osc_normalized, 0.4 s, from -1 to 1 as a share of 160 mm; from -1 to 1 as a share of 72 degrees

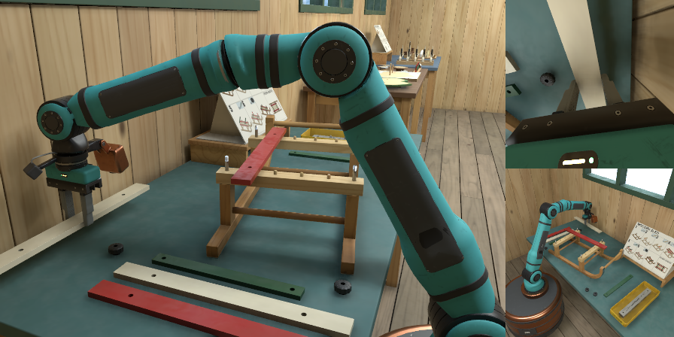R 891 80 64, 0 0 -100, 99 -12 0, 41. Camera 275 813 482, 27 -91 -33, -96 -28 0

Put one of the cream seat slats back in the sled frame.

[-0.201, -0.150, 0.565, -0.001, 0.000, 0.020, 0.43]
